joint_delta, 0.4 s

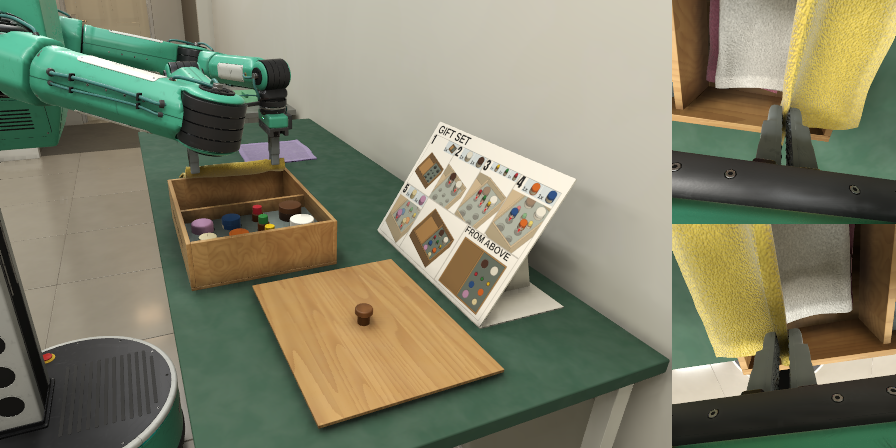R joints 76 36 -88 130 -103 92 -87, 399 -102 152, 0 0 -100, 1 -100 0, 10. L joints 77 2 -83 75 -105 94 72, 597 -102 151, 0 1 -100, 1 100 1, 5. Torso joints 673. Base. Camera 279 -1300 544, 34 84 -42, 93 -37 1

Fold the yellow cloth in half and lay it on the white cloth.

R470548476505455471463496 L481461483451481473495499 B500500500
